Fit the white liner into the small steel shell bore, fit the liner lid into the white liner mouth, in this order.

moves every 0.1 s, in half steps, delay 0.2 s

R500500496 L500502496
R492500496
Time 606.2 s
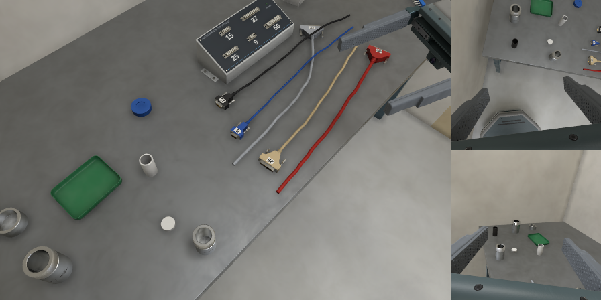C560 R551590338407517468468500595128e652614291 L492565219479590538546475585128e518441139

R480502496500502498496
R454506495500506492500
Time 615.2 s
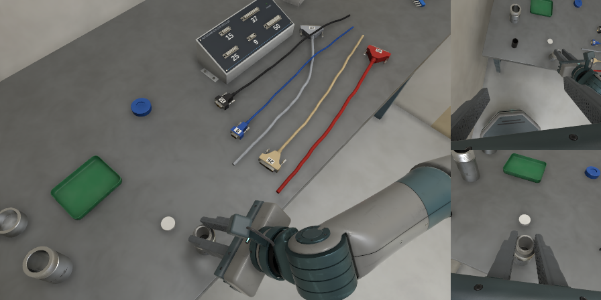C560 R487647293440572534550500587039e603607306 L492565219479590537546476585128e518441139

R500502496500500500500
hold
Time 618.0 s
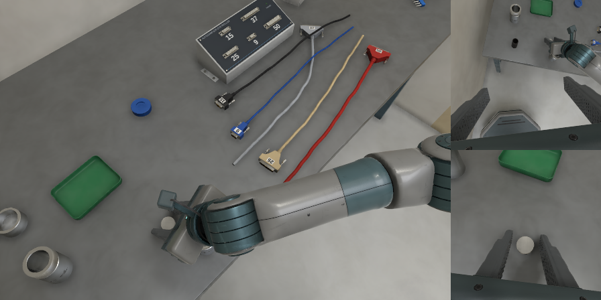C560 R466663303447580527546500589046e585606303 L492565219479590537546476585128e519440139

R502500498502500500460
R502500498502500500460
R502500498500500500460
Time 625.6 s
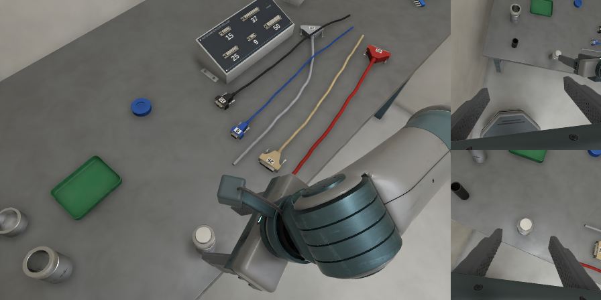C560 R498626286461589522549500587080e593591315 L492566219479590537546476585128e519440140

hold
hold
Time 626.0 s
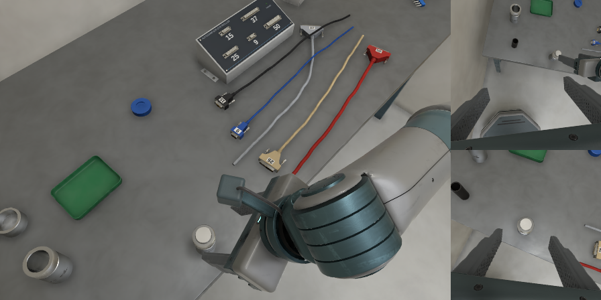C560 R498626286461590522549500587080e593591315 L492565219479590537546476585128e519440140

hold
hold
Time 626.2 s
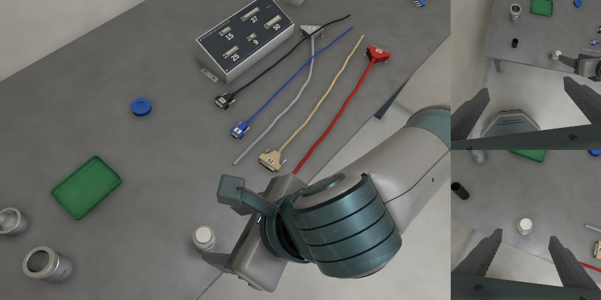C560 R498626286461590522549500587080e593591315 L492565219479590537546476585128e519440140

hold
hold
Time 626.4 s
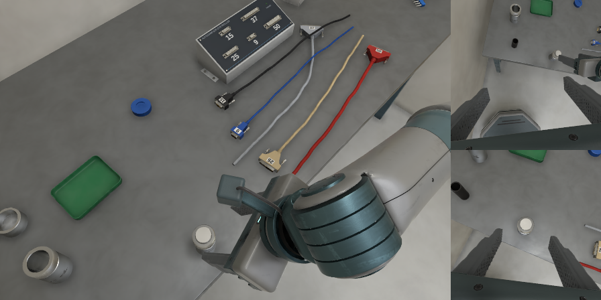C560 R498626286461590522549500587080e593591315 L492565219479590537546476585128e519440140

done
